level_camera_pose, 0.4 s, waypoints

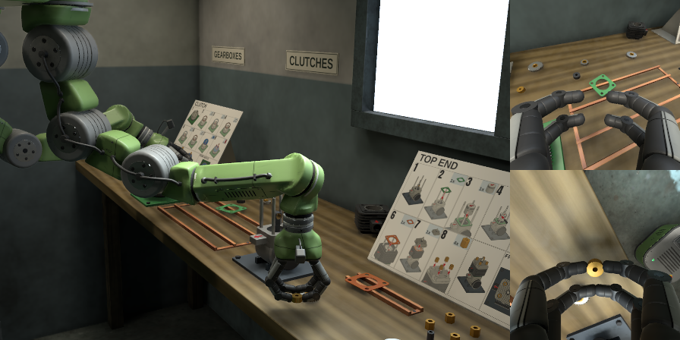R 90 518 1063, 1 100 0, -100 1 -1, 16, tips 18 -16 130, 18 17 130, -18 6 130, -18 -5 130. L -201 407 1738, 80 59 11, 13 0 -99, 28, tips 19 22 131, 18 -22 130, -18 -22 131, -18 21 130. Base. Camera 548, 0 23 97, 100 -1 0
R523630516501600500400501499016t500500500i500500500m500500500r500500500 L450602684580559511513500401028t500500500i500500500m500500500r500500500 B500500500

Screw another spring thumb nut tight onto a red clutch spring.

R531604521500600501400500497002t500506497i500490495m500491495r500509495
